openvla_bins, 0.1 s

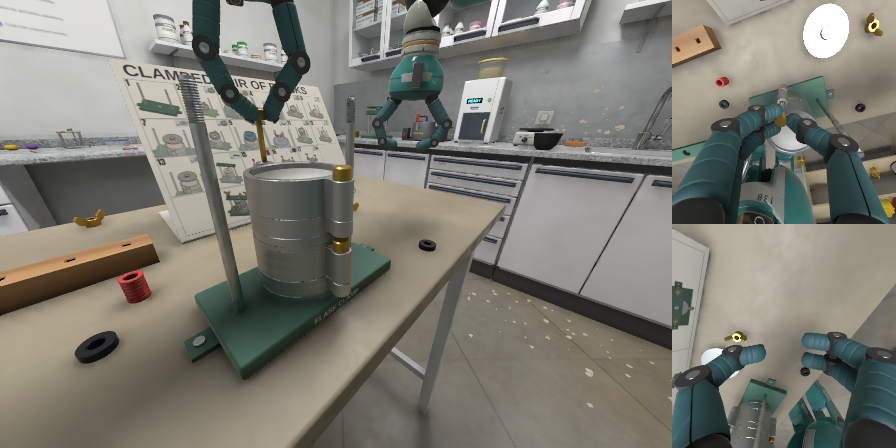R 137 -143 436, -1 91 42, 96 13 -24, 35, tips 0 -27 130, 12 25 130, -12 25 130. L -77 -120 227, 0 92 40, 90 -17 39, 4, tips 0 11 145, 12 -10 146, -12 -11 146. Base. Head -32 24. Camera 175, 0 -91 -41

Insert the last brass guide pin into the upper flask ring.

128 128 128 128 128 128 71 128 128 128 128 128 128 128 128 128 128 134 131 128 128 128 0 128 128 128 128 128 128 128 128 128 128 128 128 128 128
